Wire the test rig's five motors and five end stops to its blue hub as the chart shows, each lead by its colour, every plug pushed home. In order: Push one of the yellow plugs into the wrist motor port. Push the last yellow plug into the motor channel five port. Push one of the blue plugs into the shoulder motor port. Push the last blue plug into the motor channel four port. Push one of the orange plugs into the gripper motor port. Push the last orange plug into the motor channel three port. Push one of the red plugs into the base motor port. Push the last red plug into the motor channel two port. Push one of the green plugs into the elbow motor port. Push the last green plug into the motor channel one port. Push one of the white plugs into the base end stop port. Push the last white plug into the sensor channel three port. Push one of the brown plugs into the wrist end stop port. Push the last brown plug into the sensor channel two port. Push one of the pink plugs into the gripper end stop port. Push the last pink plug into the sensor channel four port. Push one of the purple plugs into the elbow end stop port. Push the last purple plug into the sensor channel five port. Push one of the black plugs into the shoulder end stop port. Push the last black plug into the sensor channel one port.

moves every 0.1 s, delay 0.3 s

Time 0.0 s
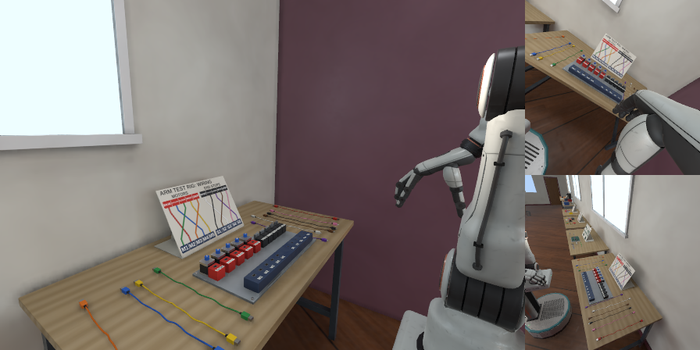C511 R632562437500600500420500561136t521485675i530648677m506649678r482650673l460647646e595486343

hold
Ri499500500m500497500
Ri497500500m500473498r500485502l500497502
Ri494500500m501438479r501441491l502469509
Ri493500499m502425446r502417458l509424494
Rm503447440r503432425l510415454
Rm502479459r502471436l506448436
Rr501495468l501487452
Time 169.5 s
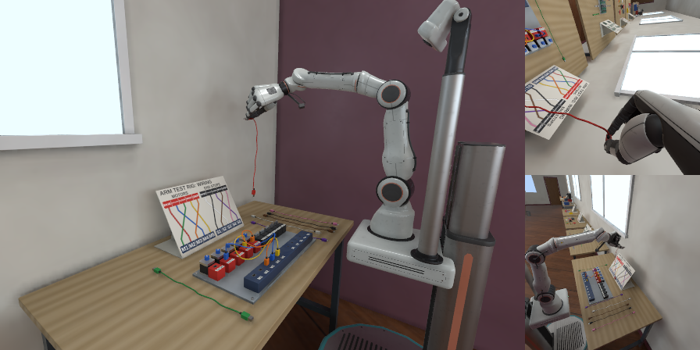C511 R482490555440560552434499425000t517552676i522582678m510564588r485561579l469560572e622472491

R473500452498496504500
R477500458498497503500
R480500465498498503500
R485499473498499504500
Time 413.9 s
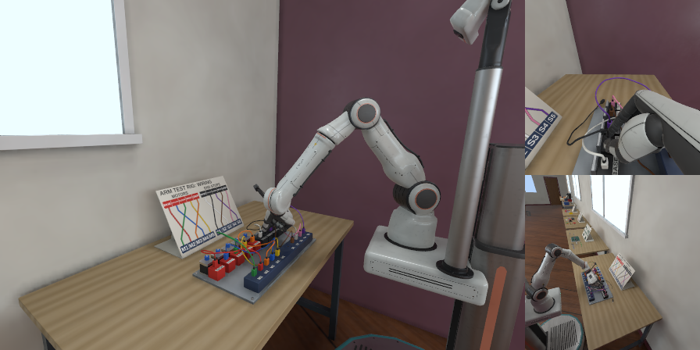C511 R507616519457581540568500573000t519552677i523580679m509564589r486561579l469559572e584490467

Rt504528489i504472488
Rt505532487i503468486
R501500502i502468485
R501502503t507531487
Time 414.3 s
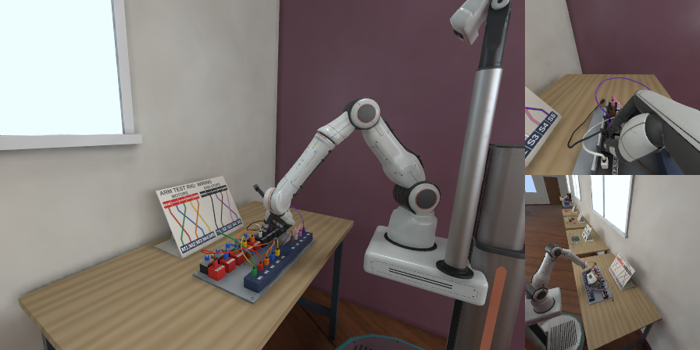C511 R507616519457581539568500573000t519553676i526580680m509564589r486561579l469559572e584490467

R501504502t509531488
R501505501
R501506501
R501507502
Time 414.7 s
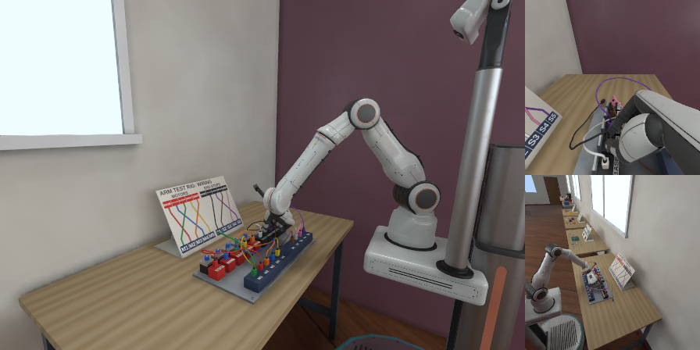C511 R507616519457581539568500573000t516553676i523579679m509564589r486561579l469559572e584490467

R501509502
R501510501
R501510501
hold
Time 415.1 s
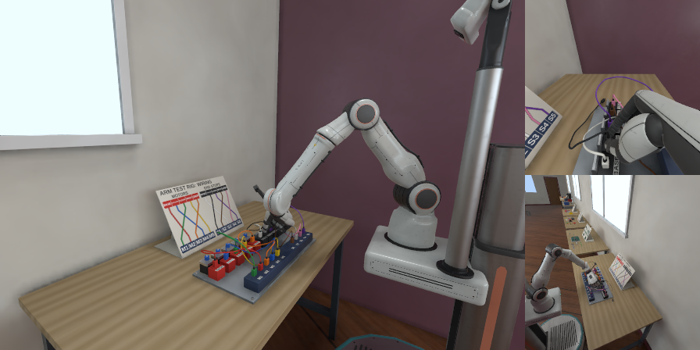C511 R507617519457581540568500573000t517553676i523579679m509564589r486561579l469559572e583491467

Ri506466485
hold
hold
R501505502t505527490i503471488
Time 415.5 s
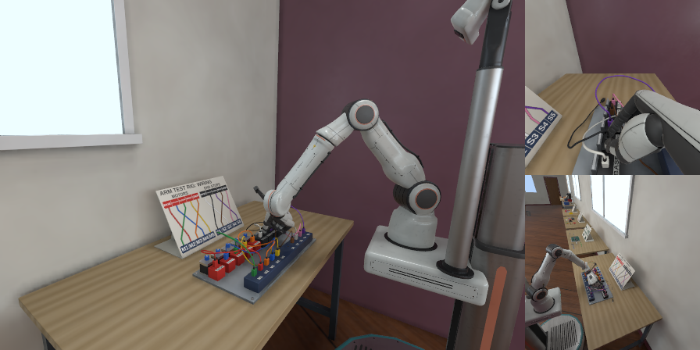C511 R507618519457581540568500573000t518553676i523579679m509564589r486561579l469559572e583491467

R501502502t502511497i501487496
R500500502t499500500i498500500
R500498502t498498500i496501500
R501498502t500498500i499501499
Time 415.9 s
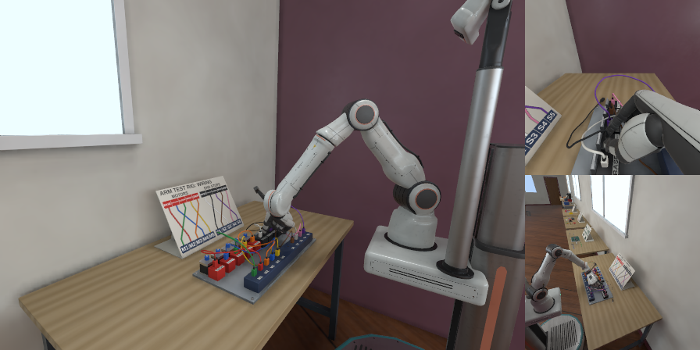C511 R508619519457581539568501573000t520553676i530579679m509564589r486561579l469559572e583491467

R501495501t501498500i499501499
R505484497t501496500i499504499m500500501r500500501l500500501
R509471493t502493500i498509499m500498507r500499502l500499502
R512459492t502495500i498506500m500499505r500497508l501497507
